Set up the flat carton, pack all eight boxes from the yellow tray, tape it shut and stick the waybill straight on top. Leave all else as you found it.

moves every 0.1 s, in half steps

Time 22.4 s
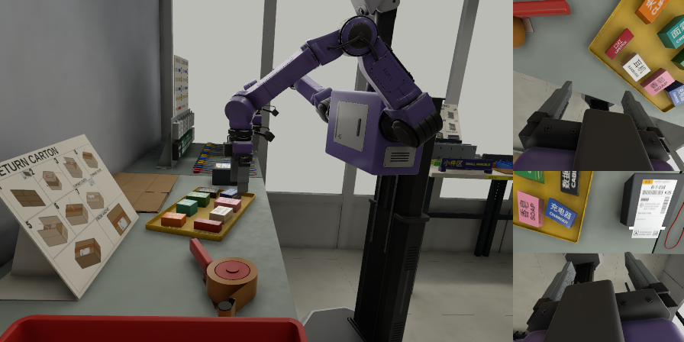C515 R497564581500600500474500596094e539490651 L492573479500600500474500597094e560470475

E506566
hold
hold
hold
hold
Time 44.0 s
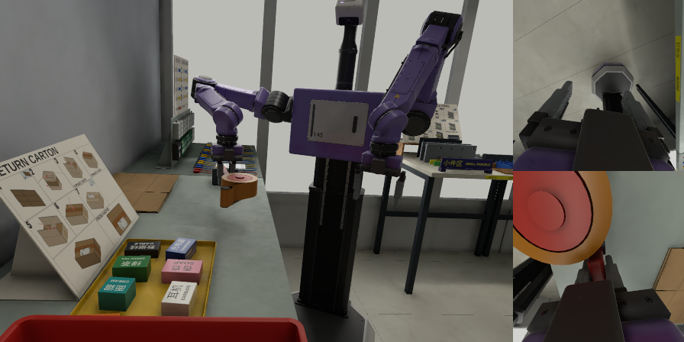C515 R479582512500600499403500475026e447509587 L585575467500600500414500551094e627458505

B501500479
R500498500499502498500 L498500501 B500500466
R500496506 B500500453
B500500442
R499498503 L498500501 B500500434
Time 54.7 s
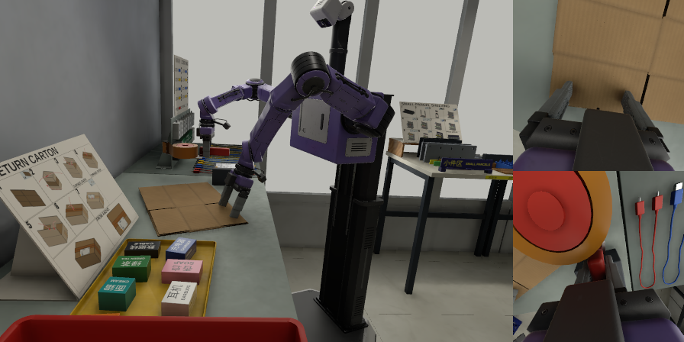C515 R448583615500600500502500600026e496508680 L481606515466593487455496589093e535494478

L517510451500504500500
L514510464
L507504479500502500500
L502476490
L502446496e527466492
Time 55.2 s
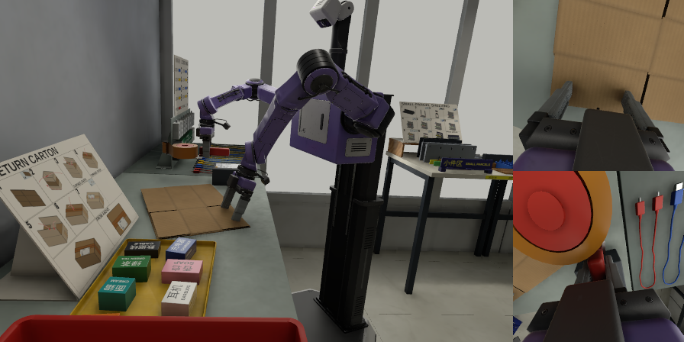C515 R448583614500600500502500600026e496508680 L483605509466593488457496590094e539492473

L501444498
L504466502
hold
L498498499
hold
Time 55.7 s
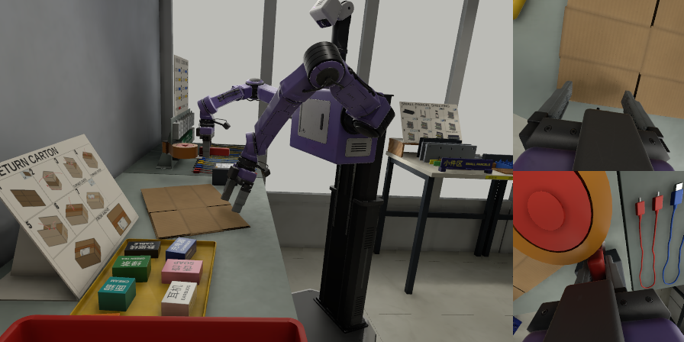C515 R448583614500600500502500600026e496508680 L483599509466593488457496590094e542488473

R489498500 L496498494503500499500
R443496496499498502500 L481492470515502491500
R386496495499496502500 L459488440529504484500e540542430
R342496491501494503500 L438490418540506478500e546572411
R333504487500494504500 L431498408545508478500e537598418
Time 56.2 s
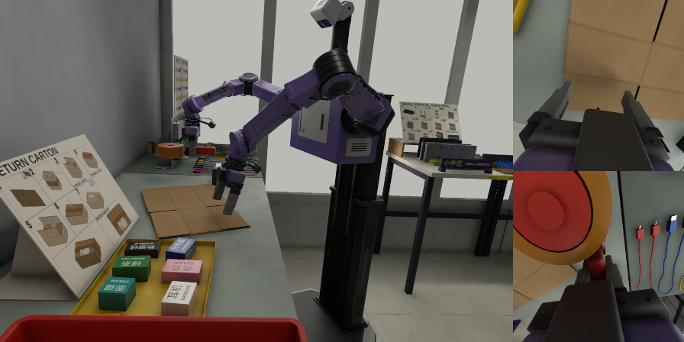C515 R429583614502600500499500600026e488502670 L475597500475597504458485590094e547494463

R354524490 L431504408545508476500e517606442
R386554495 L441506417542508479500e497604468
R431598502499498506500 L462504444531506485500
R464628502
R488620501e477556472 L496500494
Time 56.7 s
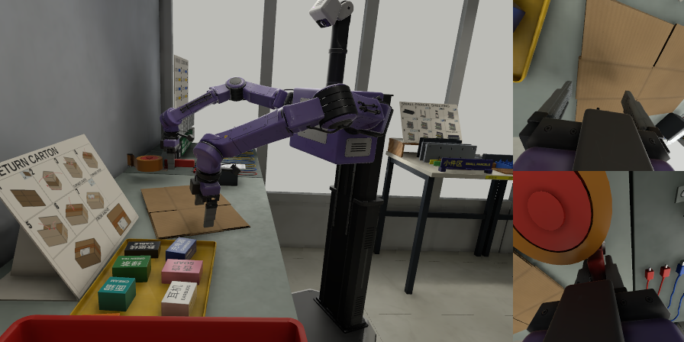C515 R409601612501600501497500600026e475509652 L466598486488595528459469586094e548512456

R497584501e485546485
R502540501e493526497
R502518501499500502510e500510500
hold
R500500500499500502523
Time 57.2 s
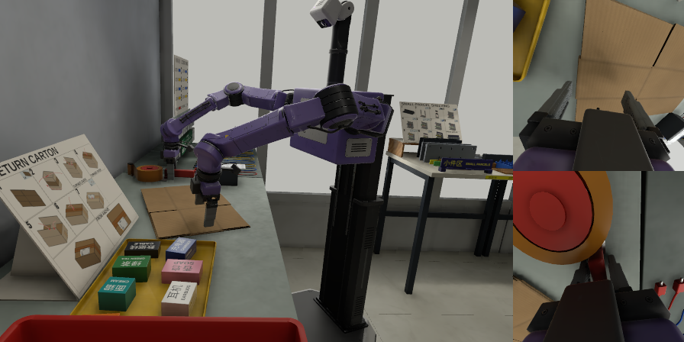C515 R409609612500600500497500600051e473515649 L466598486487595528459469586094e548512456

hold
hold
R501502503
hold
hold
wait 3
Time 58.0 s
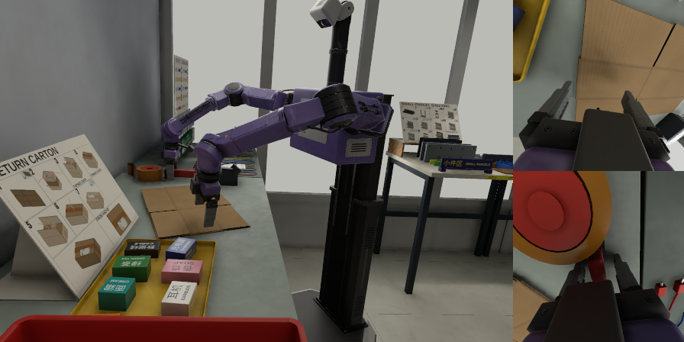C515 R409609613499600500497500600055e473515650 L466598486487595528459469586094e548512456

L501500498
hold
hold
R500494500 L500496500
R500482500e499484497 L500482500e500482500
R500464500e500466500 L500464500e500464500
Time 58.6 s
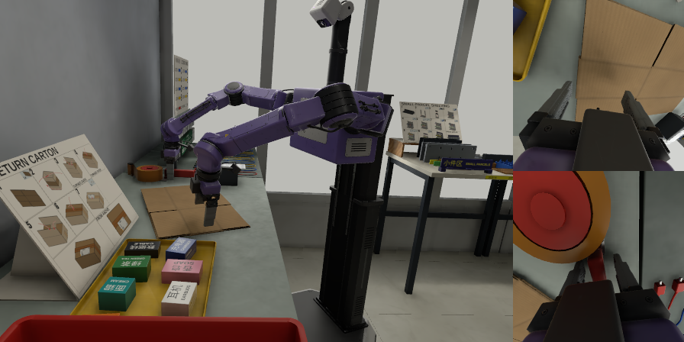C515 R409608613500600500497500600055e473514650 L466597486487595528459469586094e548512456

R501446498e500450500 L500446500e503448499
R502438501e500444500 L502440501e503444499
R502446501e500450500 L502446501e503448499
R500450500e500452500 L500450500e500450500
R500458500e499456497 L500456500e500452500
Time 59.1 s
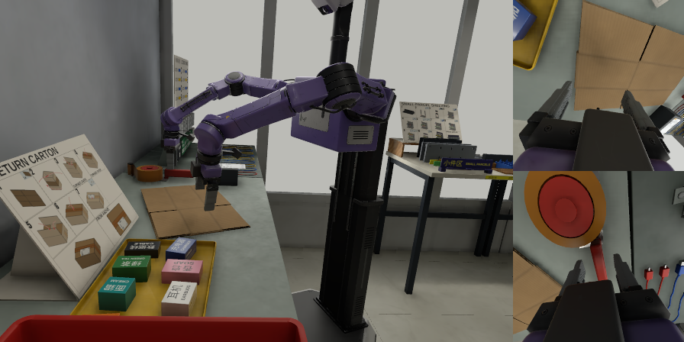C515 R409596613499600500497500600055e474503650 L466584486487595528459469586094e549500455

R500466500e497460497 L500466500e497460501
R500482500
hold
hold
hold
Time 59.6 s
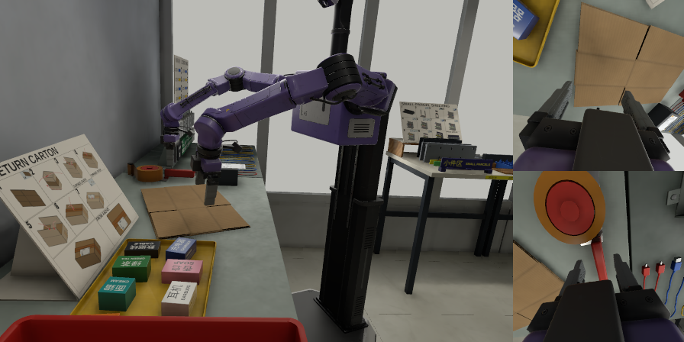C515 R409593613499600500497500600055e473498650 L466581486487595528459469586094e548495456

hold
hold
R517498457501478498511 L500506500
R532498413501456498515 L500516500
R544498377499436497500 L500532500
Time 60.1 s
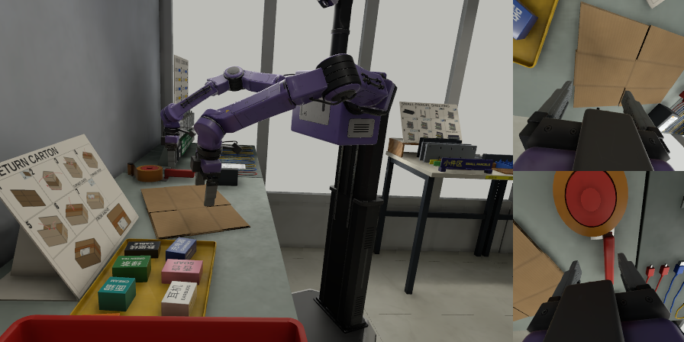C515 R412593604500600500481500598070e473497647 L466583486487595528459469586094e548496456

R541498378500438500500e486502452 L501540498
R531498415500456500500e490504467 L502532501
R516500459500478500500e495504482 L501516503
hold
hold
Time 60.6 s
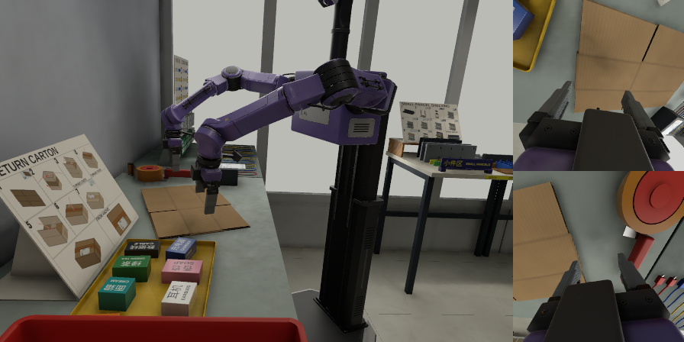C515 R417592590500600501457500590070e471497640 L466588486487595528459469586094e547498456

hold
R502530501 L500530500
R502560501 L500560500
R504582502 L502582501
R499576502 L499576502
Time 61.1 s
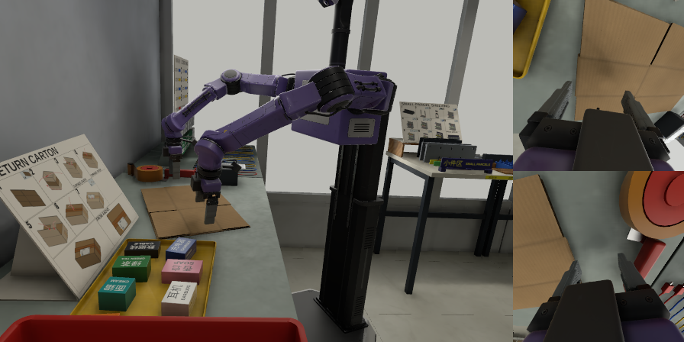C515 R417602591501600500458500591070e470501638 L466598486487595528459469586094e545502458

R501560503e499524488 L499560502e493540506
R502542501 L502544501499500502500
R505522494e501518494 L500524504
R509510484 L499510508
R509502480 L492500512
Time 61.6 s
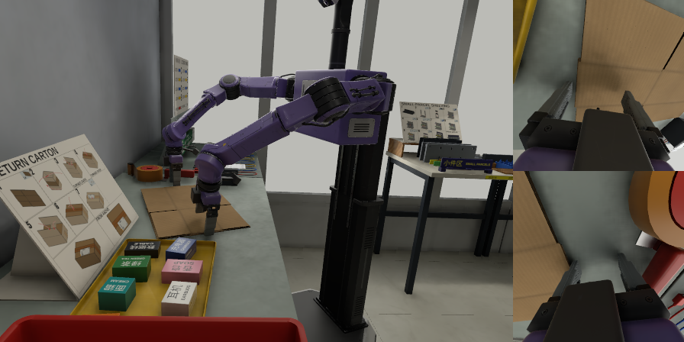C515 R418610589501600500458500591070e469507635 L466605487487595528460469586094e543509459

R509496480 L492498512502500501500
R509482480 L496494509509500504500
R511462481 L500490504520500509500
R515442481 L505486504529500513500
R519432482 L507482510537500516500
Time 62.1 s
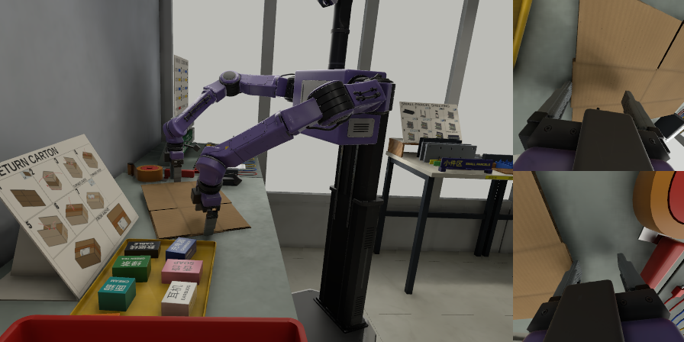C515 R420603587500600501458499591068e469503635 L466604487483591537461459583094e546511457

R528426486e509454530 L513480519539500520500
R535424489 L518480528541500521500
R546420490496502498500 L525480533543502521500
R553420489 L530480535546502520500
R561424486 L535480535548502521500
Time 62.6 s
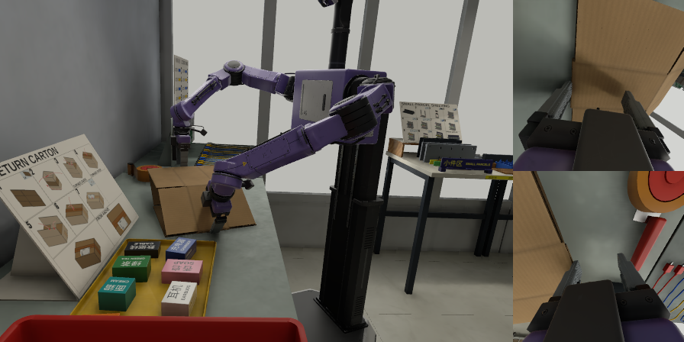C515 R428586586499600500459499591068e472491643 L471600491472574561469433567094e558518450

R565430481e519456530 L537480536548500521500
R568436475 L537482536548500521500
R570442470 L538484537548502521500
R571450464 L537482534548502521500
R570460461501502498500 L535478531548502521500
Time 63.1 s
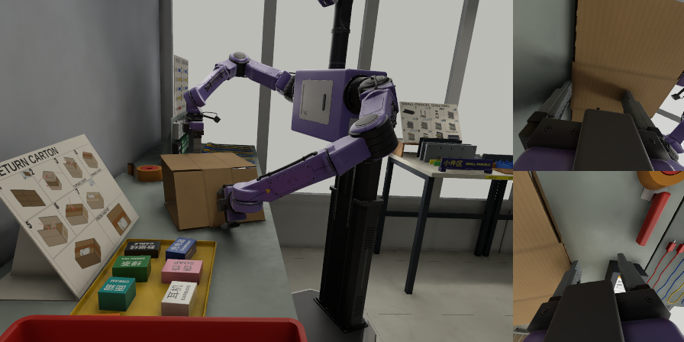C515 R442573581500600500459500591069e476482648 L480597496463545581482411541094e571528447

R564468459 L531468525544502519500e539546506
R558474458 L526460520542502519500e532536506
R548482456497502497500 L519444515537500516500e530524502
R540488454495502496500 L512434512536500514500
R532496453489502495500e494504489 L505422509530502511500
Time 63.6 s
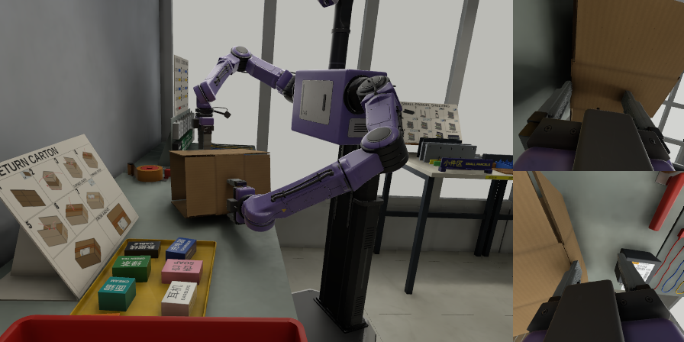C515 R452568572501600500460501592069e478476644 L485586498459512590496401512094e578535448

R526502457482500492500 L501418512526502510500
R517510466473500488500 L494404519518500508500
R512514477465500485500 L490394528511500505500
R508516488463500484500 L484384541
R505516494463500484500 L480388550
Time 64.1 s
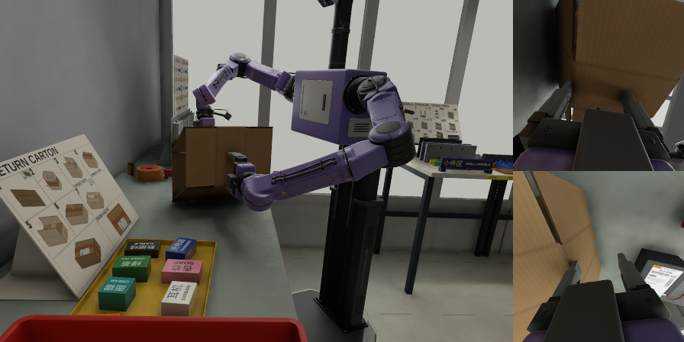C515 R455569566509598481461521590070e477482649 L484567502459500591501400500094e582531446

R502514496469500486500 L477400551
R502510496471502487500 L479420548
R502508496474502489500 L485446535
R502508496476500489500 L491466525
R502506496484500493500
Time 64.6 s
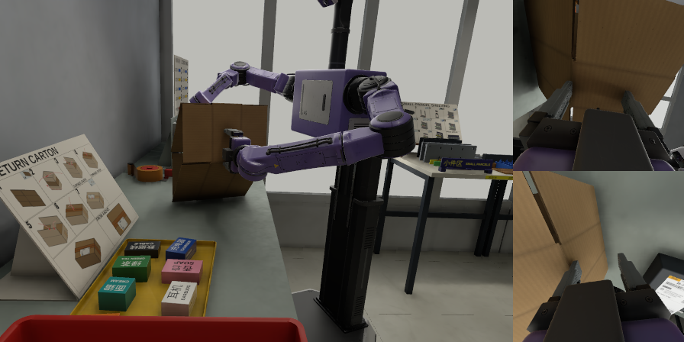C515 R455572566519589459464545582070e478491658 L480550511459500591500400501094e580525444

hold
hold
hold
R501500498495500498500
R502502496491500496500
